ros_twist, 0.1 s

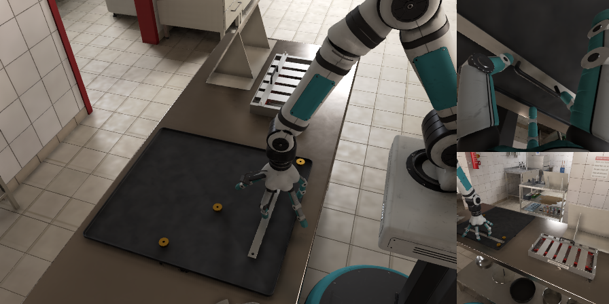R 430 55 31, 0 0 -100, -30 -95 0, 112, tips 0 -64 147, 113 -37 129, 38 52 147, -37 51 146, -106 -35 135. Base. Camera 273 784 933, 28 -67 -69, -94 -35 -4

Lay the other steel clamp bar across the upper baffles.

twist: {linear: {x: 0.000, y: 0.000, z: 0.000}, angular: {x: 0.00, y: 0.00, z: 0.00}}
gripper: {position: 0.110}
thumb: {thumb_x: 0.000, thumb_y: 0.012, thumb_z: 0.000}
index: {index_x: 0.000, index_y: 0.000, index_z: 0.000}
middle: {middle_x: -0.015, middle_y: -0.015, middle_z: 0.000}
ring: {ring_x: 0.013, ring_y: -0.022, ring_z: 0.000}
little: {little_x: -0.032, little_y: -0.010, little_z: -0.033}
cmd_vel: {linear: {x: 0.000, y: 0.000}, angular: {z: 0.00}}
